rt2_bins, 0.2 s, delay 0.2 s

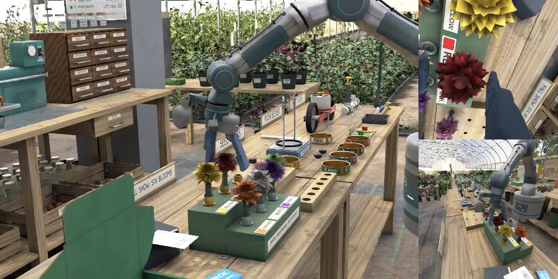R 736 81 190, 15 -7 -99, 92 -37 16, 90. Base. Camera 642 1566 613, 6 -97 -23, -100 -6 -3

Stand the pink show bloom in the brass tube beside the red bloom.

0 129 128 128 128 128 128 0 128 128 128
